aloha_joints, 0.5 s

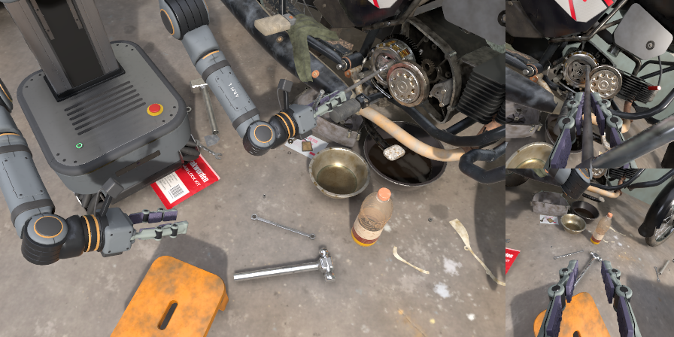R joints 28 1 57 61 -81 67, 584 -28 400, 12 86 -50, 94 6 32, 36. L joints 28 1 38 -88 -88 -31, 520 455 406, 1 100 -2, 82 1 57, 16. Torso joints 298. Camera 980 -93 1109, -48 31 -82, 57 82 -2
[0.486, 0.020, 0.662, -1.541, -1.540, -0.543, 0.15, 0.493, 0.011, 0.993, 1.062, -1.414, 1.177, 0.34, 0.298]

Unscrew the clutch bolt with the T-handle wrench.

[0.511, 0.020, 0.626, -1.557, -1.552, -0.212, 0.00, 0.492, 0.011, 0.997, 1.062, -1.415, 1.179, 0.34, 0.298]
